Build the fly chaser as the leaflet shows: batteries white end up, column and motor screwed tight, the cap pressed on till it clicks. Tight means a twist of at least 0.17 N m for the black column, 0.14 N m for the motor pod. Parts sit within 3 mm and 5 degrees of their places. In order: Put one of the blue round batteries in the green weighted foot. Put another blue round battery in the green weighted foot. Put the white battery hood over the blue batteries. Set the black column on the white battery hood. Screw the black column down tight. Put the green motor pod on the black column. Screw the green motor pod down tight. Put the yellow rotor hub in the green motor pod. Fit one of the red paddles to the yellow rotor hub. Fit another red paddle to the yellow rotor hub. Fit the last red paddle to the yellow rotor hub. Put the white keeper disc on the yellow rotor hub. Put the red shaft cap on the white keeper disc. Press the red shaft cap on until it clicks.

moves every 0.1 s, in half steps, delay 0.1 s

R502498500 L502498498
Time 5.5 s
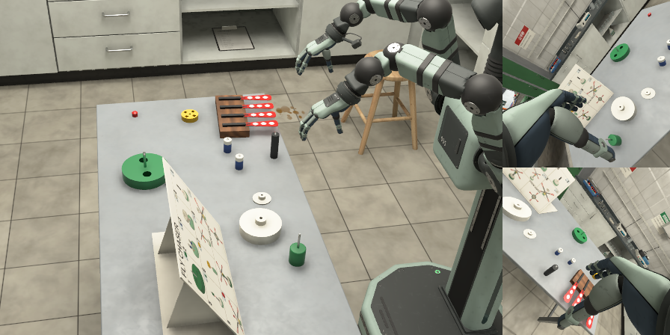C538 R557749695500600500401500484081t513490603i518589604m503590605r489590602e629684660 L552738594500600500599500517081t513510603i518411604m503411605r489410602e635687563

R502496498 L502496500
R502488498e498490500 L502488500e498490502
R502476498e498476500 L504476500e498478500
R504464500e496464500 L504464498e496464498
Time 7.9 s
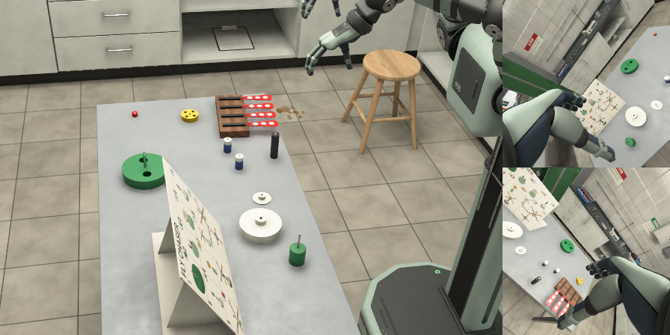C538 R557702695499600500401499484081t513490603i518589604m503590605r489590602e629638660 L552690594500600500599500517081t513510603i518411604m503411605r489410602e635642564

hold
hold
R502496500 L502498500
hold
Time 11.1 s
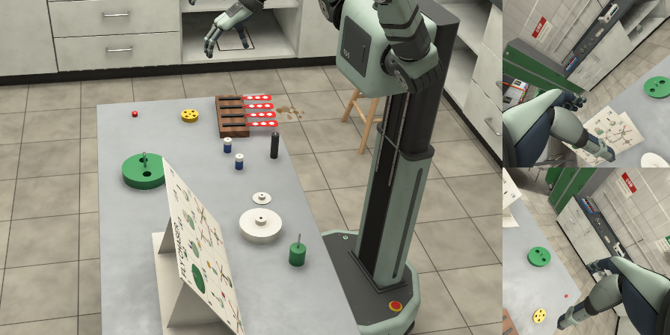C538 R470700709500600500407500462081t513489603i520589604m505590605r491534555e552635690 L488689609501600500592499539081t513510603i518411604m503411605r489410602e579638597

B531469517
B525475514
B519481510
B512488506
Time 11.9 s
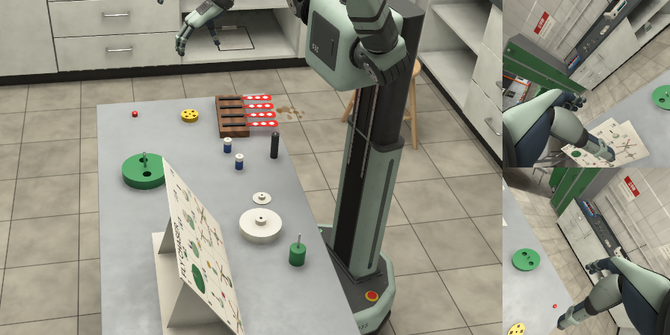C538 R451700709500600500409500458081t513489603i520589604m505590605r491534555e530634695 L474688610500600500590500543081t513510603i518411604m503411605r489410602e562638603

R506524497500494500500t500507501i500490501m500493500
R511546491500488500500t500510501i500488501m500490500
R521562486500480500500t500511500i500489500m500489500
R536578481500476500500t500511500i500489500m500489500
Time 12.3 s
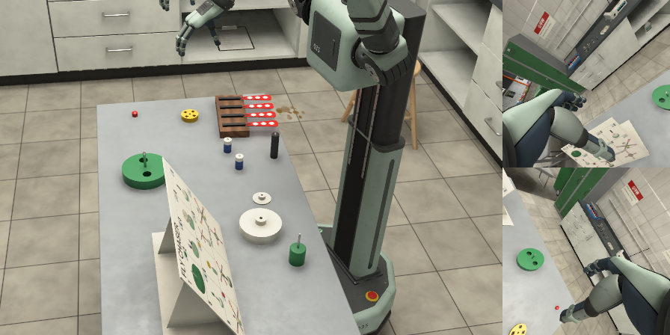C538 R452707707500600500412500452070t513498605i520578606m505582605r491534555e528635695 L473689610501600500590500543081t513510603i518411604m503411605r489410602e561638604

R542590480500472500500t500511500i500495500m500489500
R544596478500470500500t500506500i500496500m500495500
R540598478500470500500t500505500i500497500m500495500
R538598477500472500500i500498500m500499500e435530504
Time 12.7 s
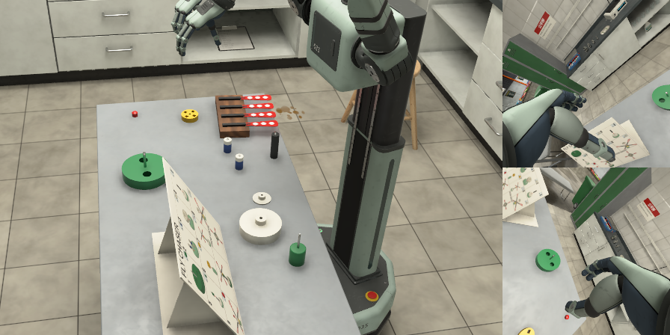C538 R459723703500600500422500437050t513508605i520570606m505571605r491534555e521637695 L474688610500600500590500543081t513510603i518411604m503411605r489410602e562638604

R538598477500472500500t500507500i500496500m500496500r500500498e429538506
R540598478500470500500t500502500i500499500m500498500r500499500e425546511
R540596478498470502500t500503500i500498500m500497500e424552515
R542596478500470502500t500498500i500501500m500499500r500500501e422562513
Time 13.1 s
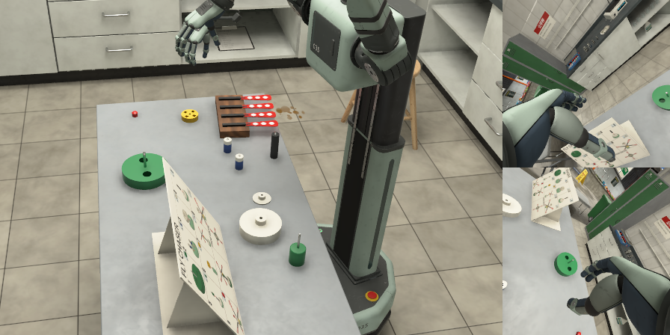C538 R468747698500600500439500421042t513513604i520567606m505568605r491534555e507645696 L473689610500600500590500543081t513510603i518411604m503411605r489410602e562638604

R542596478500470500500e425570509
R540598478500470500500m500501500e427582507
R538598477500472500500
R540598478500472500500
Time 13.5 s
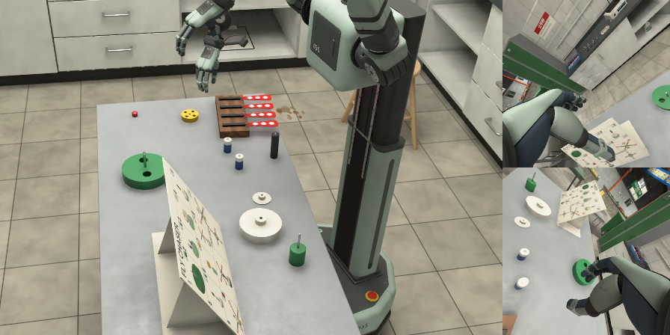C538 R476768693500600500458500409044t513511604i520567606m505567605r491534555e492659699 L473688610500600500590500543081t513510603i518411604m503411605r489410602e562638604

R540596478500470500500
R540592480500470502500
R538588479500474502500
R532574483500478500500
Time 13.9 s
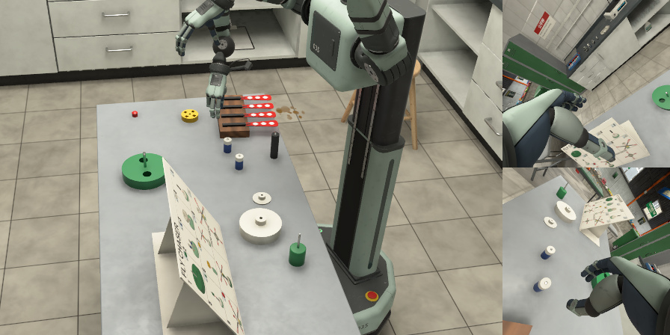C538 R484788689500600500478500402044t513511604i520568606m505568605r491534555e481678699 L473688610500600500590500543081t513510603i518411604m503411605r489410602e562638604

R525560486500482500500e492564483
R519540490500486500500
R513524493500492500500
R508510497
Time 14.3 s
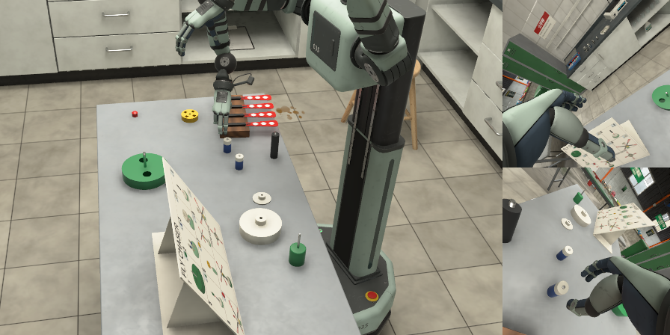C538 R488799686500600500489500401044t513511604i520568606m505568605r491534555e479692697 L473688610500600500590500543081t513510603i518411604m503411605r489410602e562638604

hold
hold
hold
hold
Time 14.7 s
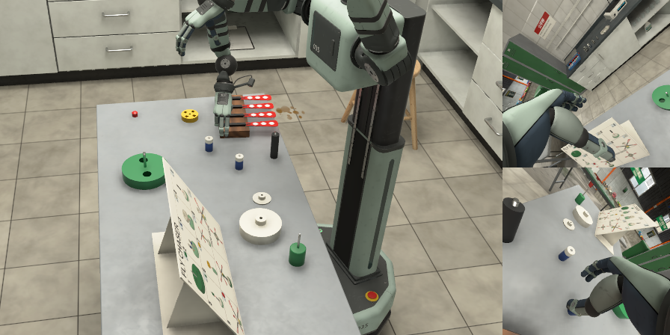C538 R488800686500600500490500400044t513511604i520568606m505568605r491534555e479693696 L473688610500600500590500543081t513510603i518411604m503411605r489410602e562638604

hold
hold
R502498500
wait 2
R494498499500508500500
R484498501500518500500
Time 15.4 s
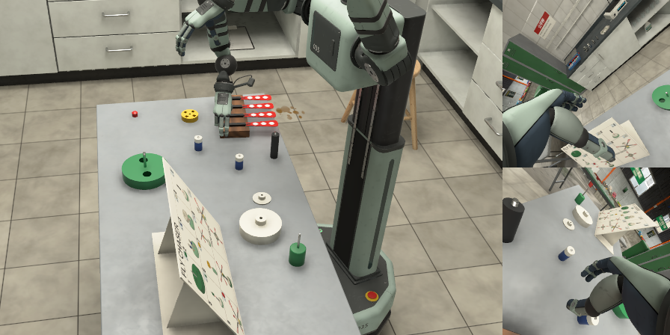C538 R488800686500600500490500400044t513511604i520568606m505568605r491534555e479693696 L473688610500600500590500543081t513510603i518411604m503411605r489410602e562638604

R470498499500534500500
R456498500500550500500
R442498499500564500500
R438500498502570502500
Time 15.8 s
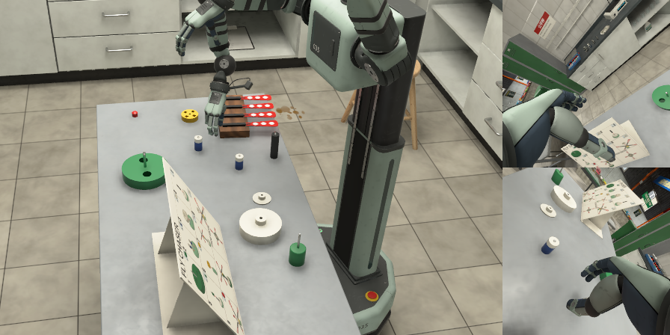C538 R480800686500600500462500408044t513511604i520568606m505568605r491534555e478692698 L473688610500600500590500543081t513510603i518411604m503411605r489410602e562638604

R444500499502564502500
R456498498500552500500
R470498499500536500500
R482498500500522500500
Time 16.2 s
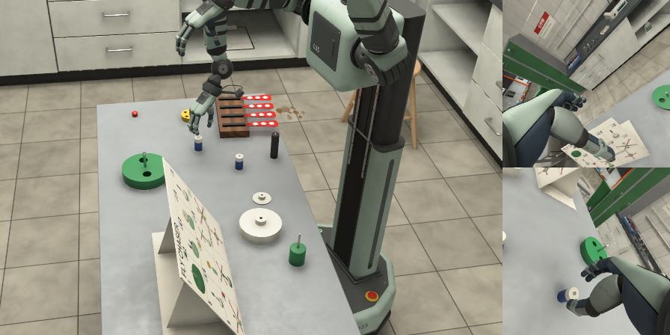C538 R469800685500600500427500431044t513511604i520568606m505568605r491534555e480688694 L473688610500600500590500543081t513510603i518411604m503411605r489410602e562638604

hold
hold
R502498502
hold
hold
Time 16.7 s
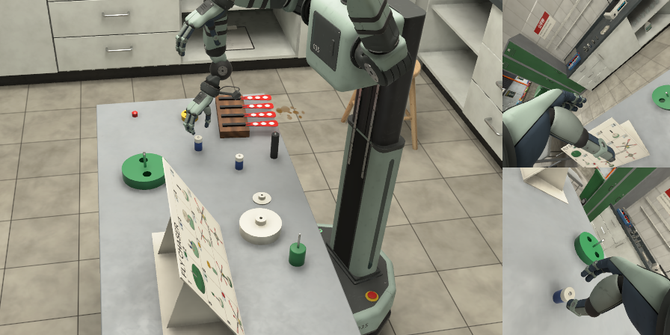C538 R467800685500600500423500436044t513511604i520568606m505568605r491534555e481686692 L473688610500600500590500543081t513510603i518411604m503411605r489410602e562638604

hold
R500504500
R498512502
R496522504
R494528503
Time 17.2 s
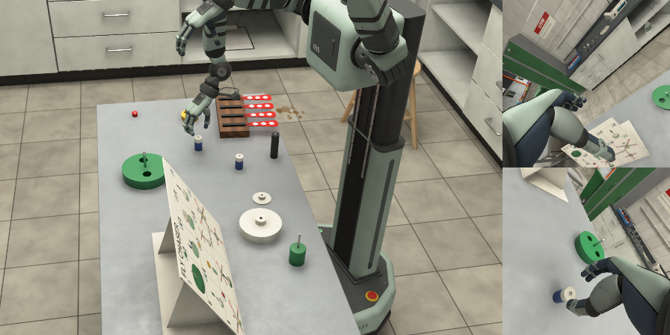C538 R467802686500600500423500436044t513511604i520568606m505568605r491534555e481687693 L473688610500600500590500543081t513510603i518411604m503411605r489410602e562638604

R494532503
R498534502500502502500
R500530502
R502526500
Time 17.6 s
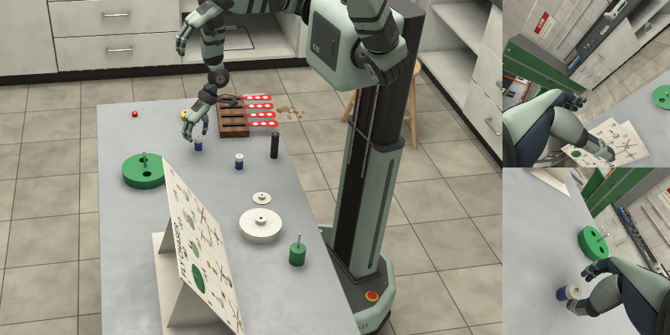C538 R465809686500600500423500437044t513511604i520568606m505568605r491534555e480694693 L473688610500600500590500543081t513510603i518411604m503411605r489410602e562638604

R502518500
R502510500
hold
R502500500
